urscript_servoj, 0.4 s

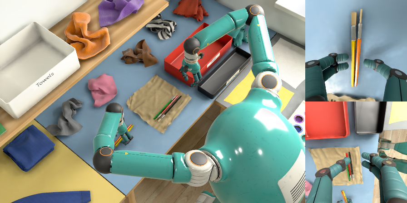R joints 129 77 -92 123 -74 80 71, 428 -180 136, -2 0 -100, -100 0 2, 27, tips 0 -22 146, 12 21 147, -12 21 147. L joints 114 68 -96 101 -86 68 61, 531 213 10, 1 0 -100, 100 9 1, 31, tips 0 25 129, 12 -24 131, -12 -24 131. Torso joints 363. Base. Camera -223 768 1614, 39 -41 -82, -76 -65 -4
servoj([2.2597, 1.3469, -1.6001, 2.1505, -1.2971, 1.3912, 1.2467]) # right
rq_move(201) # right
set_thumb([0.000, -0.022, 0.146]) # right
set_index([0.012, 0.021, 0.147]) # right
set_middle([-0.012, 0.021, 0.147]) # right
servoj([1.9893, 1.1864, -1.6788, 1.7547, -1.4929, 1.1938, 1.0659]) # left
rq_move(192) # left
set_thumb([0.000, 0.025, 0.129]) # left
set_index([0.012, -0.024, 0.131]) # left
set_middle([-0.012, -0.024, 0.131]) # left
set_torso([0.363])
set_base([0.000, 0.000, 0.0000])

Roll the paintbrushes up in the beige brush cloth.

set_thumb([0.000, -0.023, 0.146]) # right
servoj([1.9760, 1.1791, -1.6815, 1.7493, -1.5034, 1.1824, 1.0681]) # left
rq_move(191) # left
set_index([0.012, -0.023, 0.131]) # left
set_middle([-0.012, -0.023, 0.131]) # left
